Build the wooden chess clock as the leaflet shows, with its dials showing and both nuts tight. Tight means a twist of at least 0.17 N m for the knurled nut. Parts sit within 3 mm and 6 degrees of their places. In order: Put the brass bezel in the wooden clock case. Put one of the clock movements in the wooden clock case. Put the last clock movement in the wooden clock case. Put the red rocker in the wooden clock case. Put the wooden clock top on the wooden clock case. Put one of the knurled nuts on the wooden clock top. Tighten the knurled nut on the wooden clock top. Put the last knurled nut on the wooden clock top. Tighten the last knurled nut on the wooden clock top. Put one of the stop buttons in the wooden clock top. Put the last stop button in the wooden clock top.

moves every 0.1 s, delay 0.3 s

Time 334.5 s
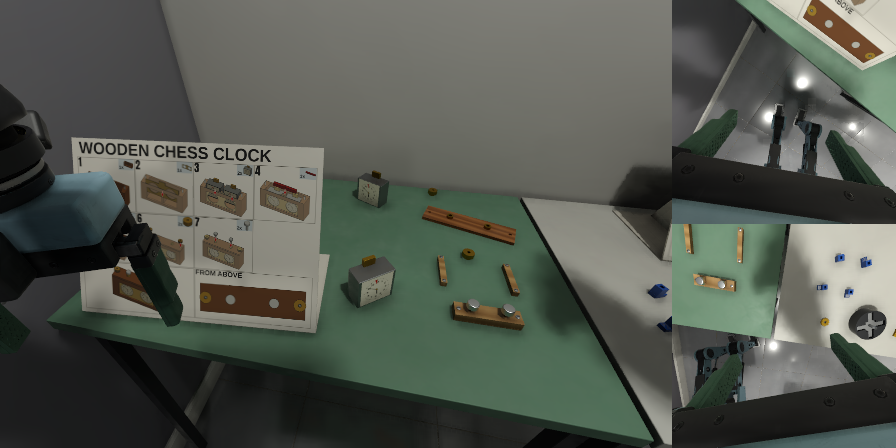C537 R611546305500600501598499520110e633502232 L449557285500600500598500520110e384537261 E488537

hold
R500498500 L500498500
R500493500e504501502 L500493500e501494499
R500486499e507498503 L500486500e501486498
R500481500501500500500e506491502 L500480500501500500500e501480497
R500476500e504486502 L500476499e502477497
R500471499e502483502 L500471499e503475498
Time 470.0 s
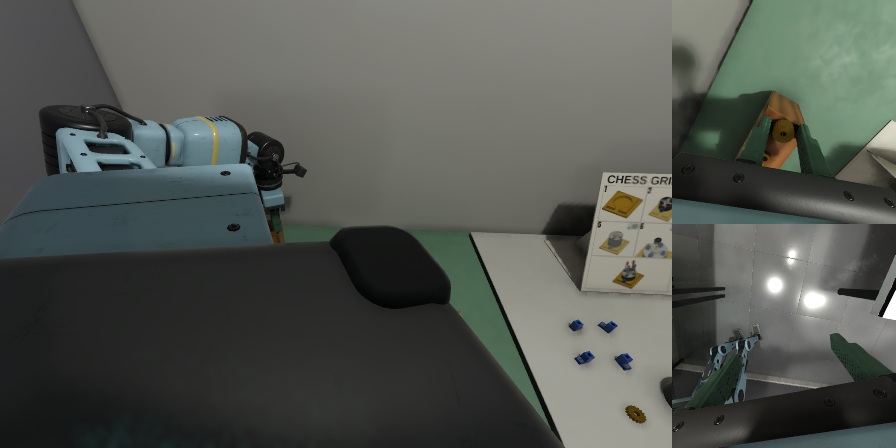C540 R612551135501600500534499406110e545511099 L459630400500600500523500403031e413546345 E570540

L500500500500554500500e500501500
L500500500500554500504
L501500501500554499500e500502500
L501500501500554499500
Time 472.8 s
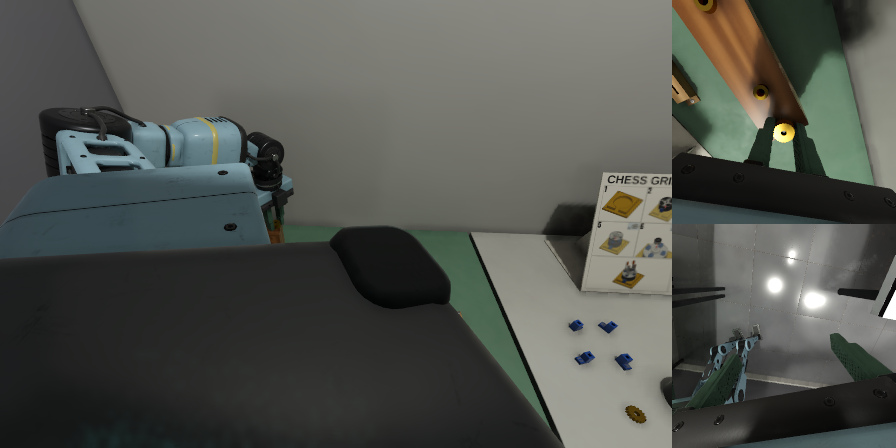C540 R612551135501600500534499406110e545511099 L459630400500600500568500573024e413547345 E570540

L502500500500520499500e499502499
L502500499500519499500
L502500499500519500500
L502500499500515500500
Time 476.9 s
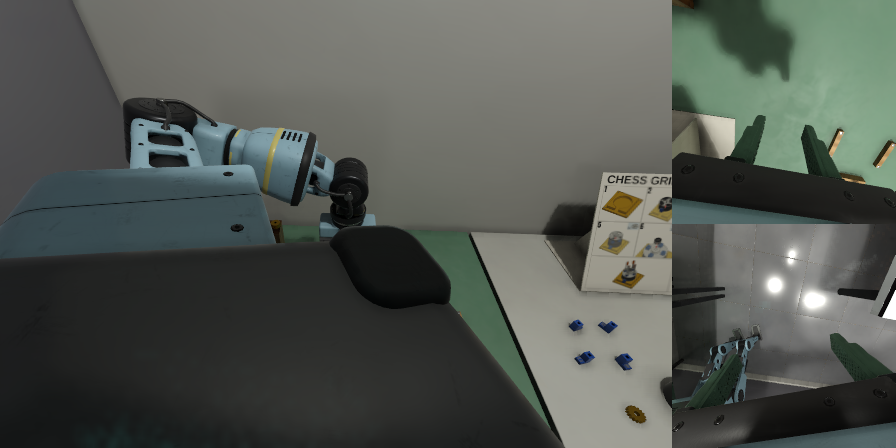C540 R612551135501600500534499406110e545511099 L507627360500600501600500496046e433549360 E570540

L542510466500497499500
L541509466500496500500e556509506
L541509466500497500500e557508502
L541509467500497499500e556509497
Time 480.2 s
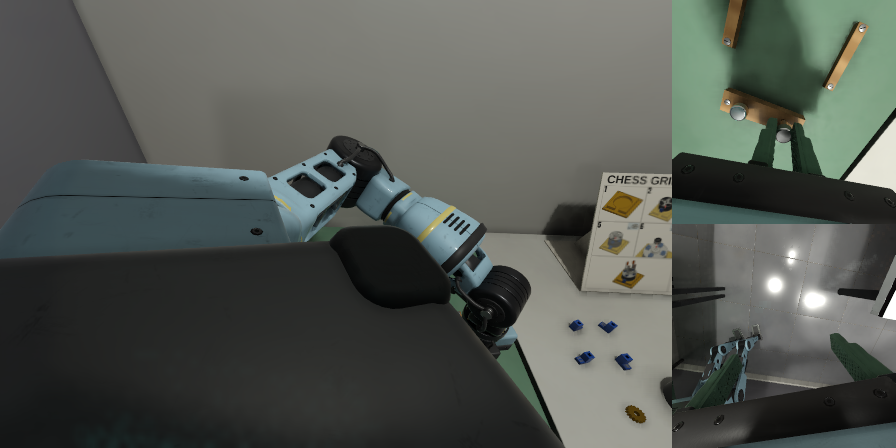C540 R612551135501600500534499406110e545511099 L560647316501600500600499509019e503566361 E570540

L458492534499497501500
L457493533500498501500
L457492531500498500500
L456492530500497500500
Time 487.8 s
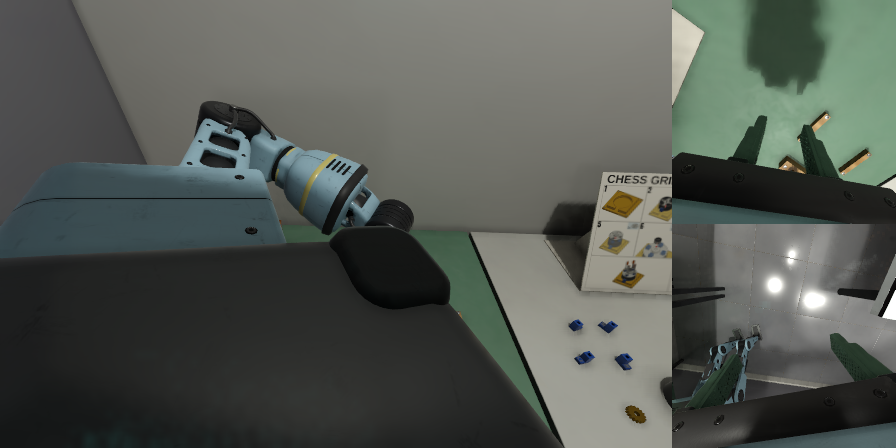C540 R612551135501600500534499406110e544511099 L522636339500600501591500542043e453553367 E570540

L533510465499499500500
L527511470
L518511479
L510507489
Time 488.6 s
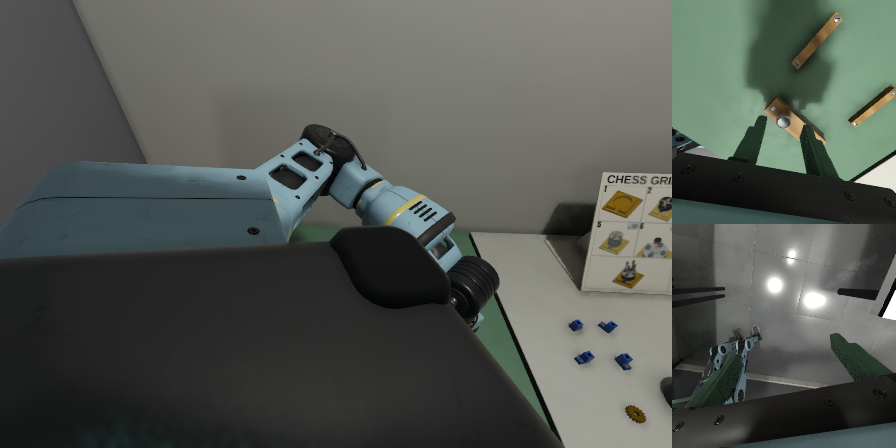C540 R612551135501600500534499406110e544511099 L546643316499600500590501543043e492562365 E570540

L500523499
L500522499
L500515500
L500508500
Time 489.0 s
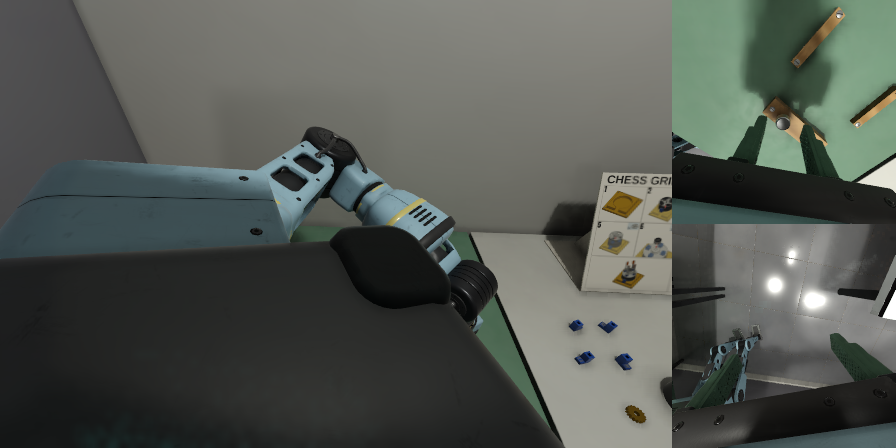C540 R612551135501600500534499406110e545511099 L546647316500600500590500543043e492563365 E570540

hold
hold
hold
L500500500500500500460
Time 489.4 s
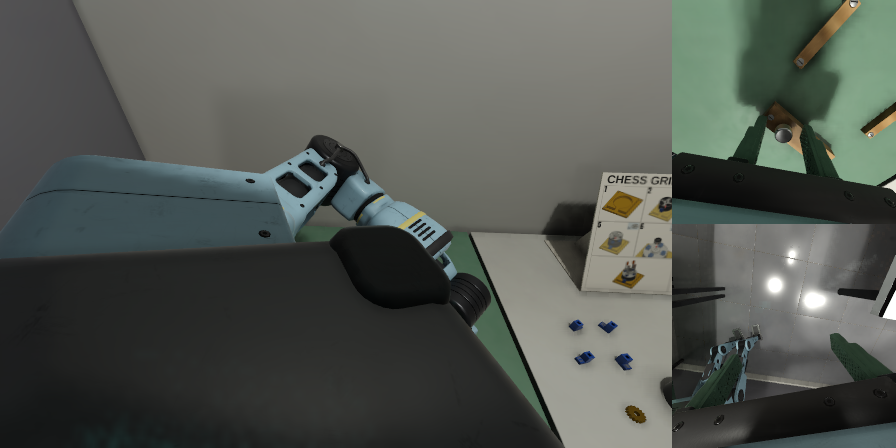C540 R612551135501600500534499406110e545511099 L546652316500600500590500543043e493567364 E570540

L500500500500500500460
L500500500500500500464
hold
hold
hold
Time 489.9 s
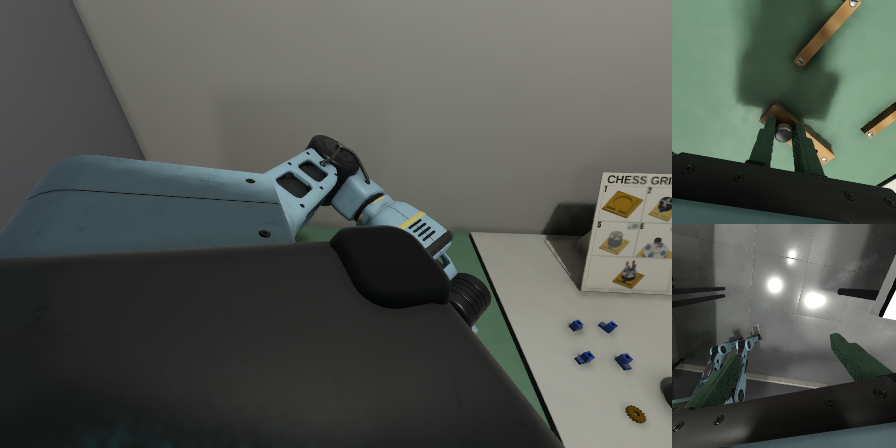C540 R612551135501600500534499406110e545511099 L546652316500600500590500543019e494567364 E570540

L500495500e500494502
L500485500
L495478504500499500500
L486476512
L475477520500499500500
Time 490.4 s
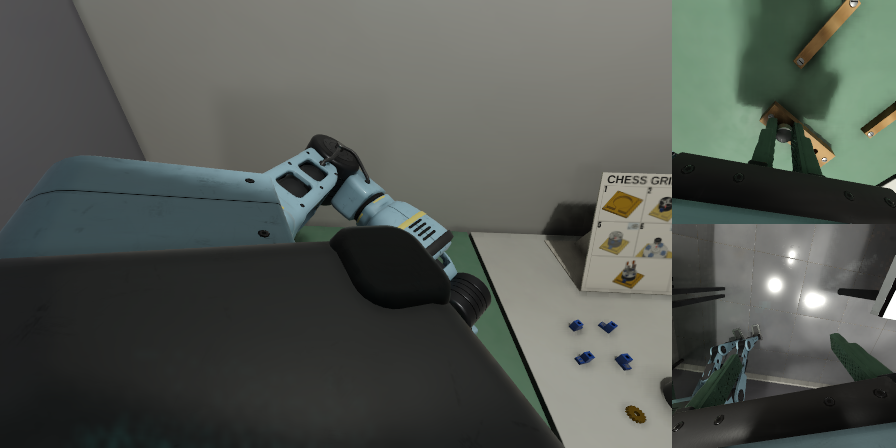C540 R612551135501600500534499406110e544511099 L546652316500600500590500543019e494566364 E570540

L468480527
L463483530500499500500
L462485531
L462486531500499501500
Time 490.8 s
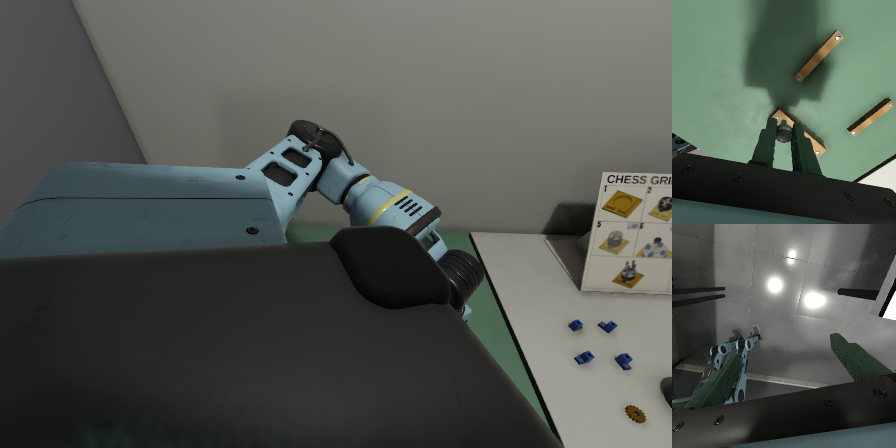C540 R612551135501600500534500406110e544511099 L540641320501600500590499544019e484560367 E570540

L461487532500499501500
L461488532500499500500
L461490532500499500500
L460490532500499501500e448492479
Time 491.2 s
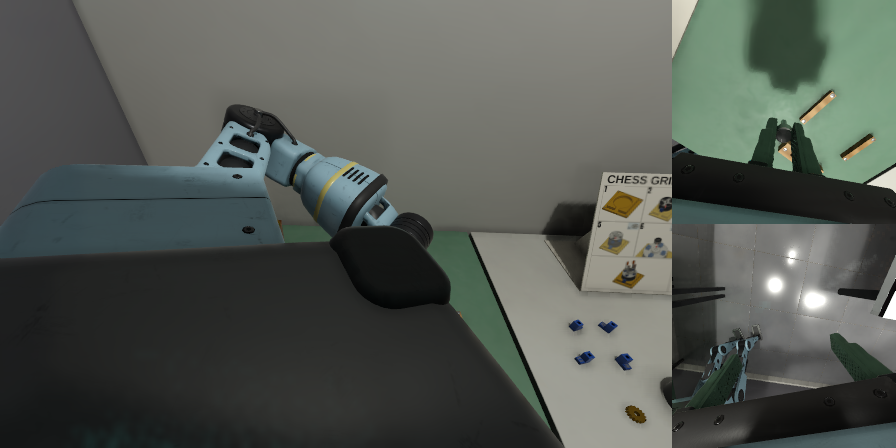C540 R612551135501600500534500406110e544511099 L524635334501600500589499545019e459554368 E570540

L461490532500498501500e453492477
L461490532e457492475
L460491532e462492474
L461491533500499500500e466494474
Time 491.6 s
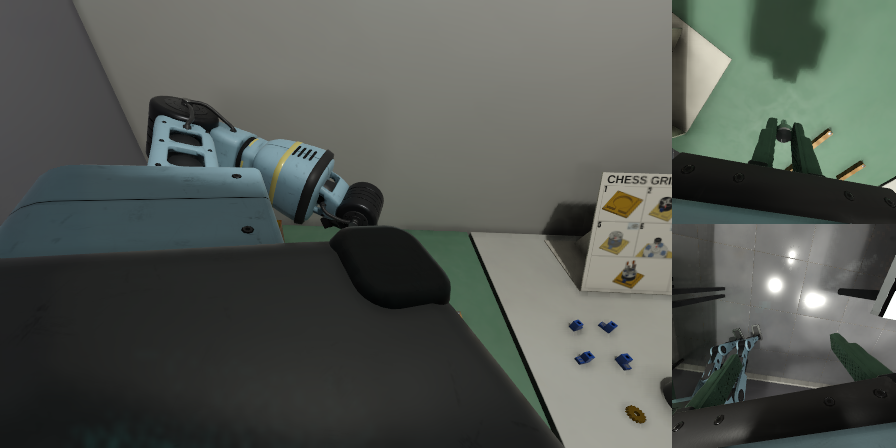C540 R612551135501600500534500406110e544511099 L507630348501600500589499546019e435549360 E570540

L461491532
L460491533501499500500
L460493532500499501500
L461493532500499501500e485498483
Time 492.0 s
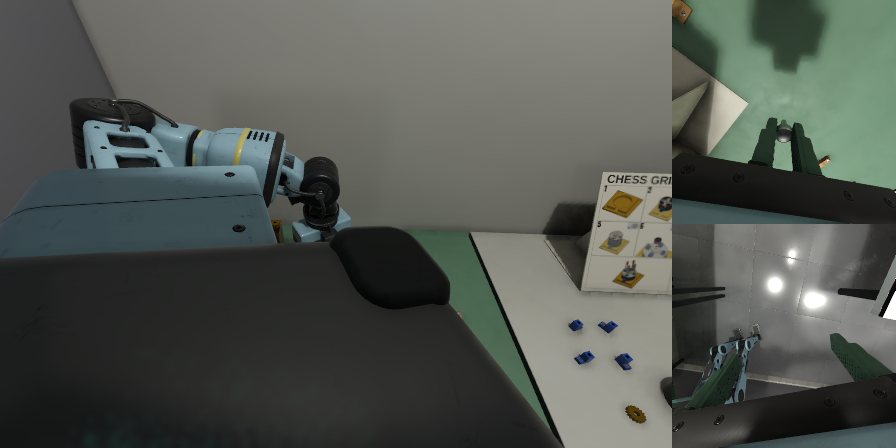C540 R612551135501600500534500406110e544511099 L490625362501600500588500548019e417546349 E570540

L461494532500499500500e487500485
L460494533500498500500e490500488
L461495533e493499492
L461497532e496501495
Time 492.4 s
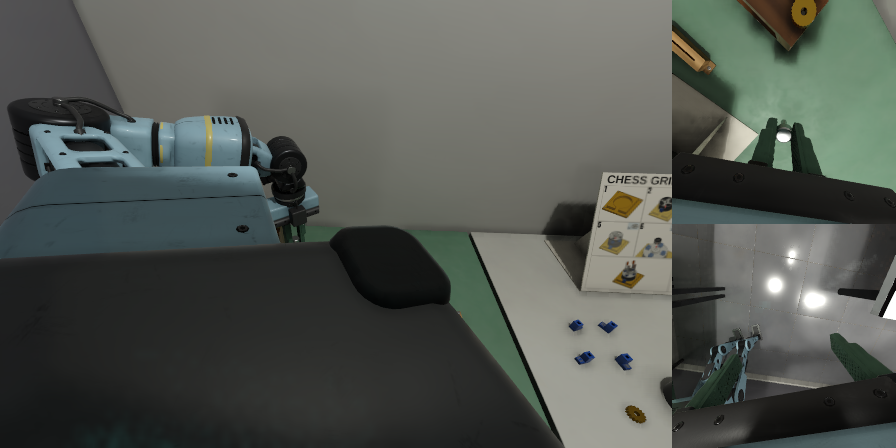C540 R612551135501600500534500406110e544511099 L473622377500600500587500549019e409543340 E570540

L462499531501499501500e498502497
L468502526
L478506518500499500500
L487507511
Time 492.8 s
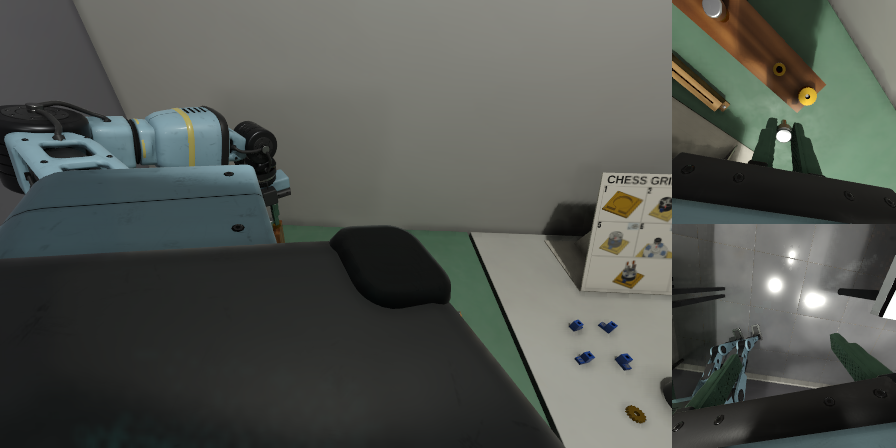C540 R612551135501600500534500406110e545511099 L456620391501600499586499551019e406544336 E570540

L495504505
hold
hold
hold
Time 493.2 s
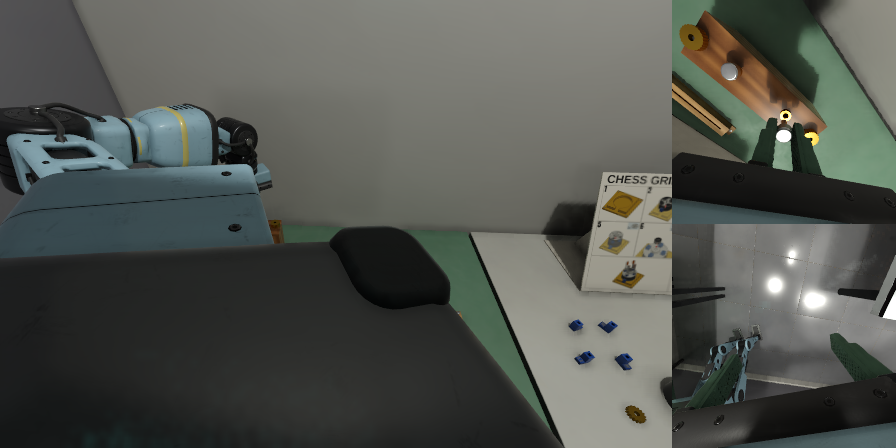C540 R612551135501600500534499406110e544511099 L445622399501600500585500552019e406544337 E570540

L500501500
L501503500501500500500
L502505500
L502505500501500499500
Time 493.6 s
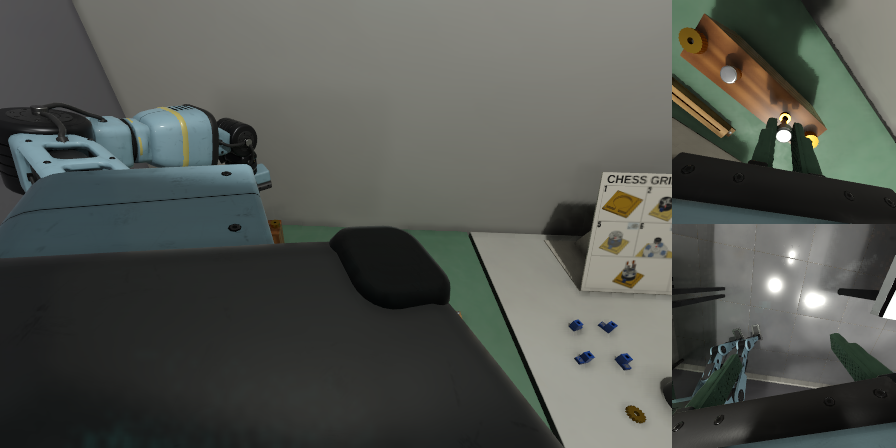C540 R612551135501600500534499406110e544511099 L445622400500600500585500552019e406544337 E570540

L502505500
L501506500
L500506500
L500506500
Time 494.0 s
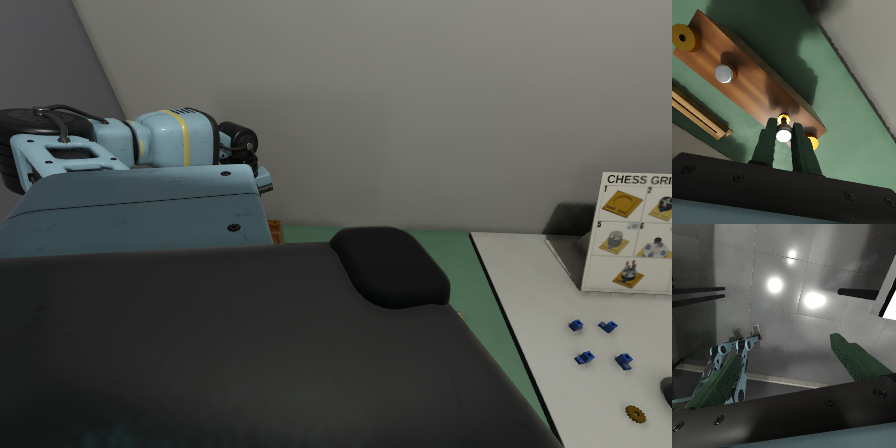C540 R612551135501600500534499406110e544511099 L446624400501600501585498552019e406545337 E570540

L500506500
L500505500
L500505500
L500506500
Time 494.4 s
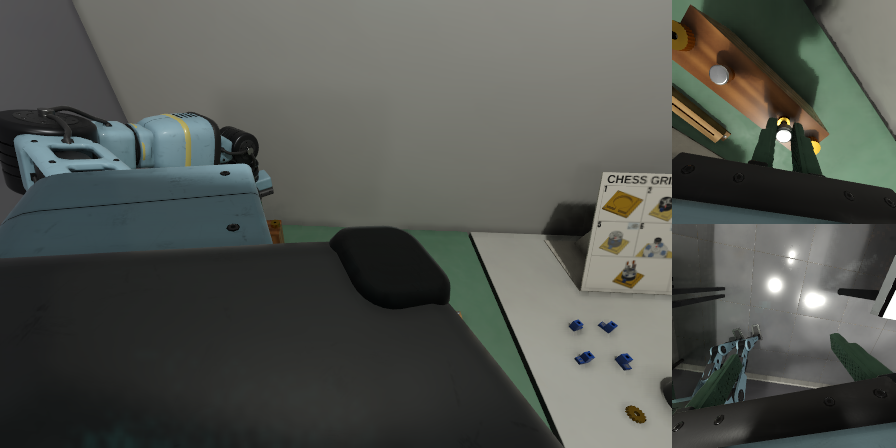C540 R612551135501600500534499406110e544511099 L446627400501600501585498552019e406545337 E570540

hold
hold
hold
L500500500500500500524
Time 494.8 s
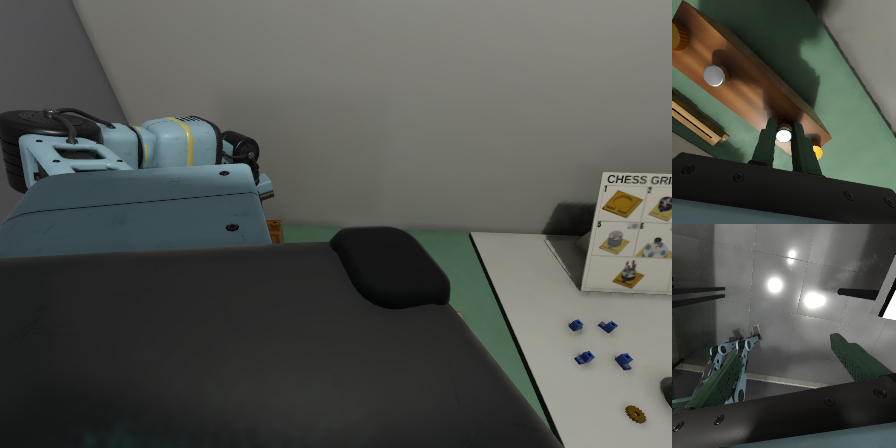C540 R612551135501600500534499406110e544511099 L446629400501600501585498552019e407546338 E570540

hold
hold
hold
L500497500
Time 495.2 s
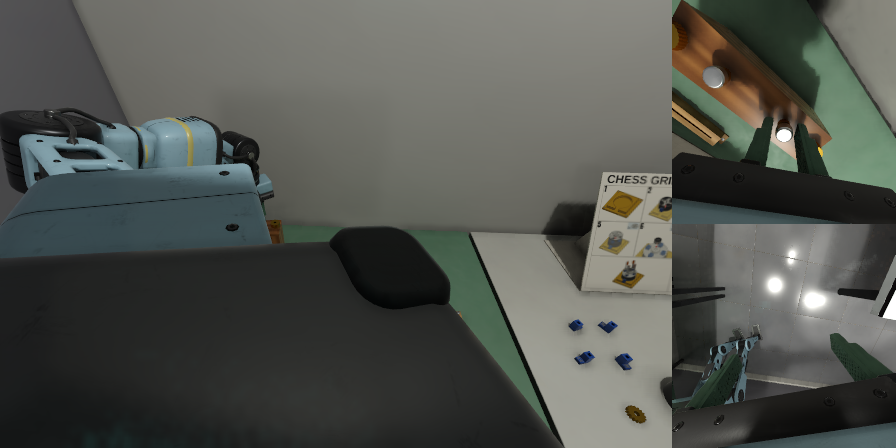C540 R612551135501600500534499406110e544511099 L446629400501600501585498552035e407546338 E570540

L500490500e497501497
L502481498e496498495
L506472494e495493493
L512467489e495490493
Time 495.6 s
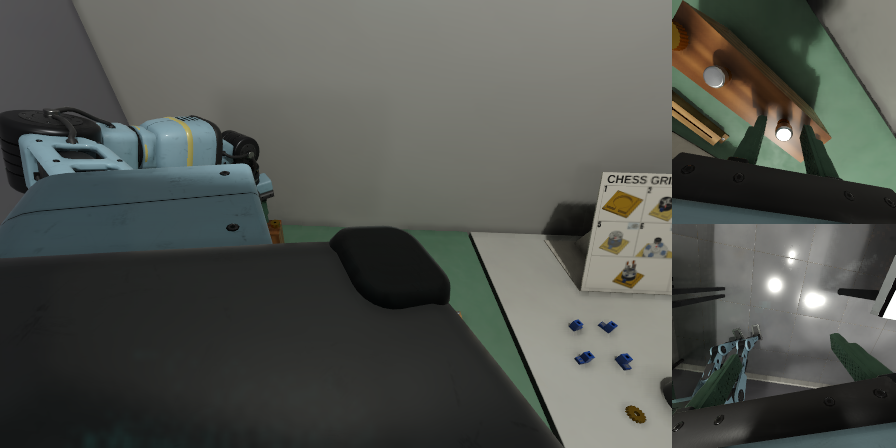C540 R612551135501600500534499406110e544511099 L446628400501600501585498552043e407546338 E570540

L519466483e495490493
L523469479e497491494
L522472479e498493495
L520475481e499494497
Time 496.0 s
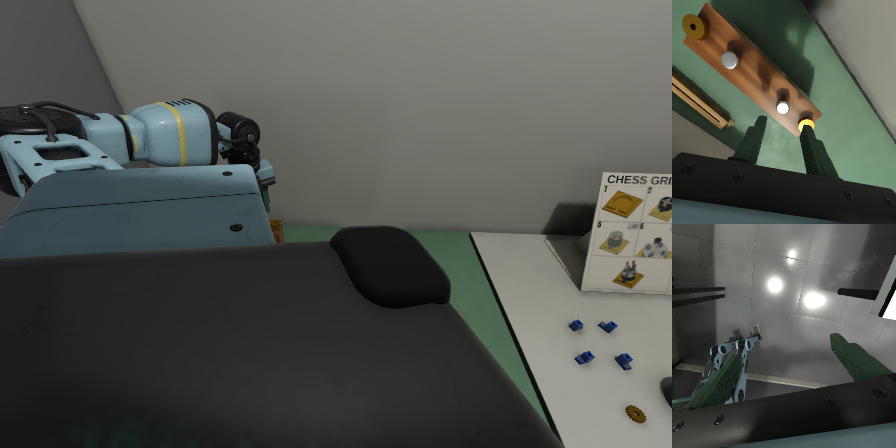C540 R612551135501600500534499406110e545511099 L450616397501600502585498552043e405544335 E570540

L516480486e499496499
L510488491
L505495496
hold
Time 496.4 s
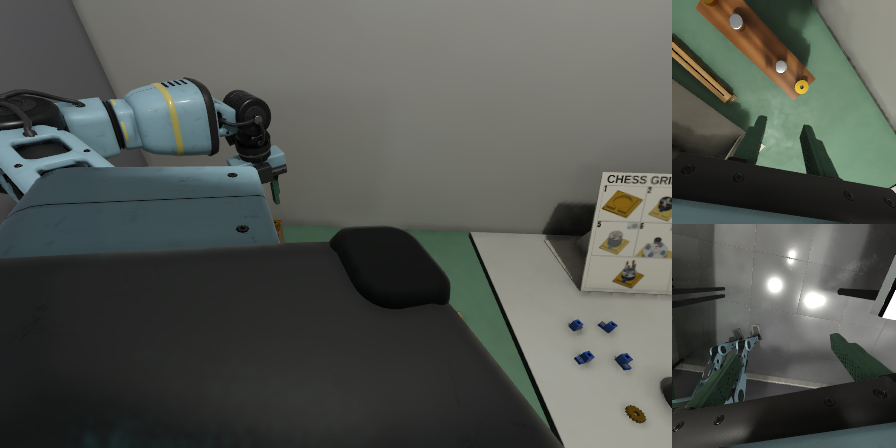C540 R612551135501600500534499406110e544511099 L459604388501600502586498552043e403540333 E570540

hold
hold
hold
hold
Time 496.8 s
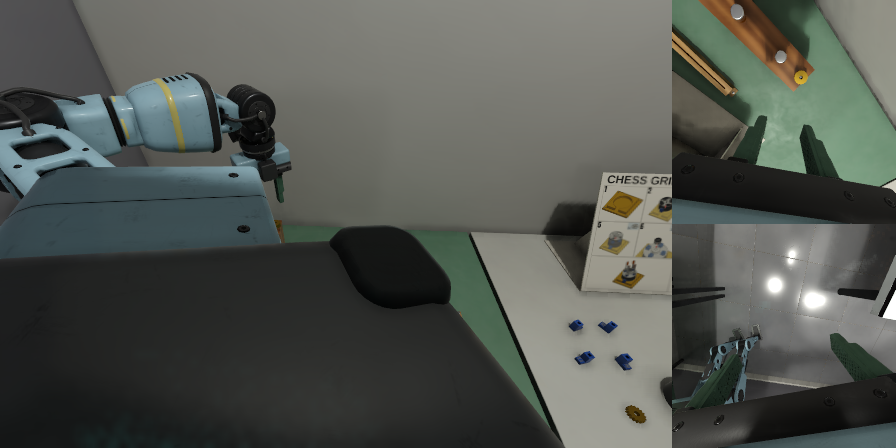C540 R612551135501600500534499406110e545511099 L461602386501600501585498552043e404539333 E570540

hold
hold
hold
hold
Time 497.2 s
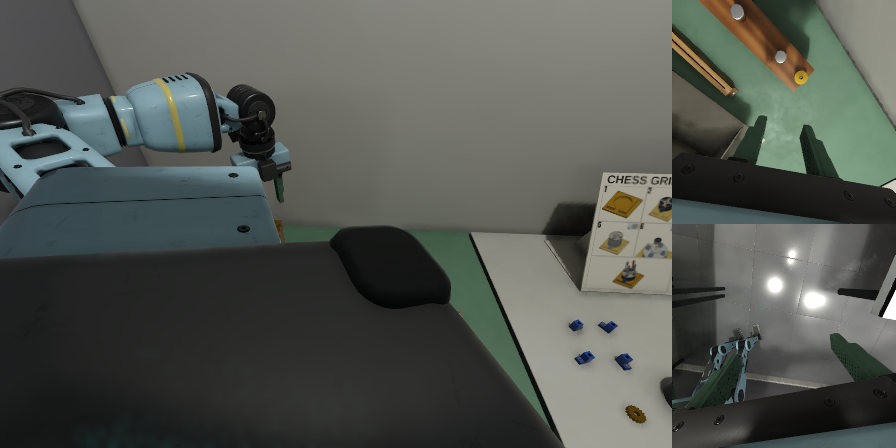C540 R612551135501600500534499406110e545511099 L461602386501600501585498552043e404539333 E570540

hold
hold
hold
hold
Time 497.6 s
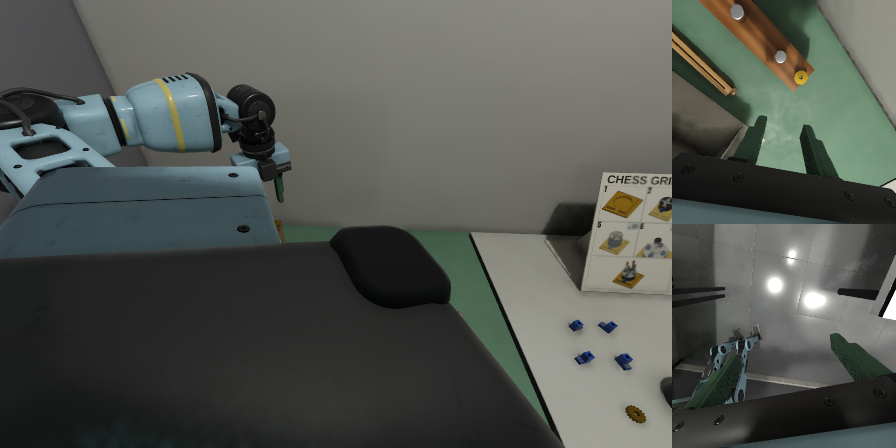C540 R612551135501600500534499406110e545511099 L461602386501600501585498552043e404539333 E570540

done
